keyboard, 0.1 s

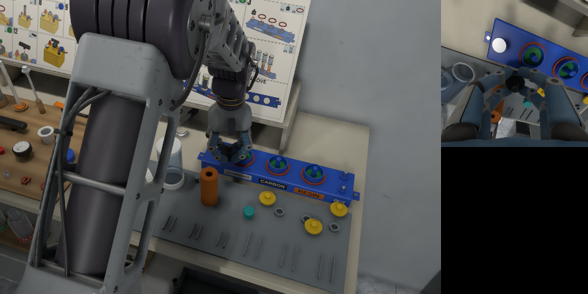R 31 654 618, 1 100 0, 100 -1 6, 8, tips 19 -10 146, 18 14 145, -18 13 146, -18 -11 146. Camera 748, 1 72 70, 100 -2 0

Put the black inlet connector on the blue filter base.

> a1 r1 w3 q9 x8
